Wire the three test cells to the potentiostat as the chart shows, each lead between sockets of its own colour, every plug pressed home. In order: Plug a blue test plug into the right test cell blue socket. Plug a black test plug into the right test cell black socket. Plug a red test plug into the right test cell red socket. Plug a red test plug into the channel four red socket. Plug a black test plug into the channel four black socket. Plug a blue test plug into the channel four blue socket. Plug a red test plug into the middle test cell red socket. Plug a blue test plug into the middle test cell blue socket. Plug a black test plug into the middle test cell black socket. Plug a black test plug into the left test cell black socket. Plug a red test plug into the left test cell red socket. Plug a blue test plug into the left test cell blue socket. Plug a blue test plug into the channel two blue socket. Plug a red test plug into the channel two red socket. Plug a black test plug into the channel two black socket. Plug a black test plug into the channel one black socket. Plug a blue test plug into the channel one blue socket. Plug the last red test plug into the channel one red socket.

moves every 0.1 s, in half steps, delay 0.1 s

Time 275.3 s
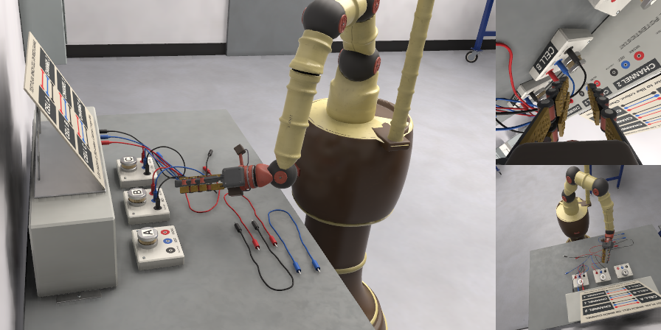C529 R472702589406530516468438428030e557585610

R513456506423560485500
R513456506423562487500
R515458506426566490500
R514456508427568493500
R518460511431572494500
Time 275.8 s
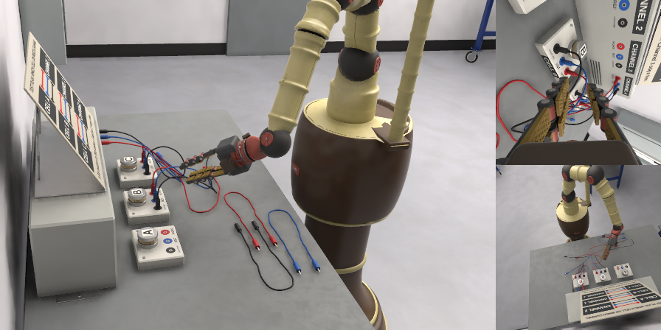C529 R476692590425557534443419510030e562568618

R521462514433576496500
R528468520436578497500
R529472524438582498500
R532478525441584496500
R534484528445586497500
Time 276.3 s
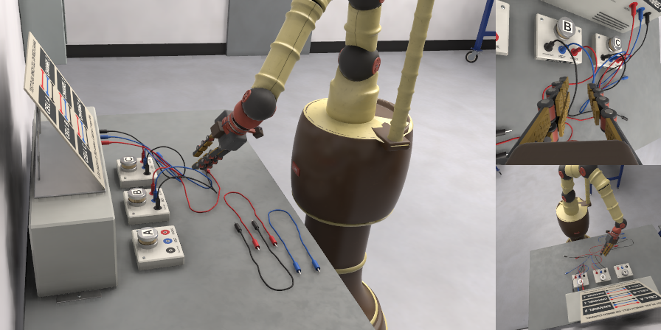C529 R483684595452580536479449583030e563557629

R535490530449590497500
R535496530451592497500
R533498530455592496500
R533498530458594495500
R530498527462590494500
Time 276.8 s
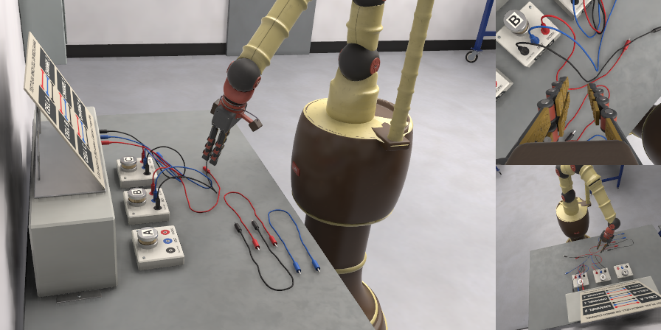C529 R492683602480595524554490584030e564551641

R525498523469584492500
R520498518475570491500
R513500512481552493500
R508498508490528497500
R505498505496510499500
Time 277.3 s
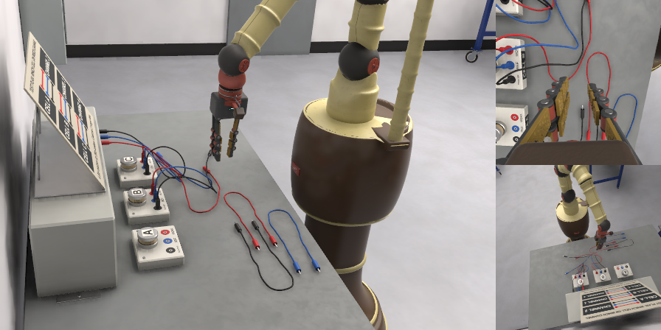C529 R497683606496600508593501536030e564547650

hold
hold
B500501500
B500508500
R501496502 B500520500
